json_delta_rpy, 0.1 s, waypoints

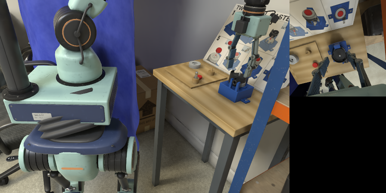R 133 -536 933, 1 0 -100, -88 -47 0, 70. Base. Camera -595 -193 1250, 85 -1 -52, 0 -100 2

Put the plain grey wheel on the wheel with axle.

{"arm": {"position": {"x": 22.5, "y": 9.0, "z": 9.3}, "rotation": {"roll": 0.1, "pitch": 0.0, "yaw": 0.0}}, "base": {"forward": 0.6, "left": -0.2, "turn_left": 0.0}}
